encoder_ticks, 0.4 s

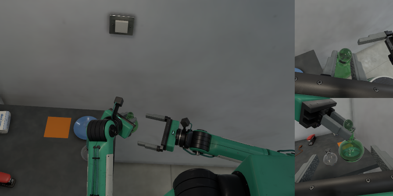R joints 34 -1 -78 89 -165 13 16, 430 337 176, 25 96 -12, 97 -25 4, 110. L joints -16 30 28 125 69 -75 145, 462 398 202, 63 -45 -63, -58 -81 0, 27. Torso joints 750. Camera -119 445 1168, 57 -10 -82, 0 -99 12
2435,2041,1161,3055,169,2198,2232,110,1867,2391,2368,3470,2830,1189,3700,27,750

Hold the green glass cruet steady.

2445,2005,1164,2977,285,2149,2129,110,1867,2392,2369,3470,2832,1188,3701,0,749
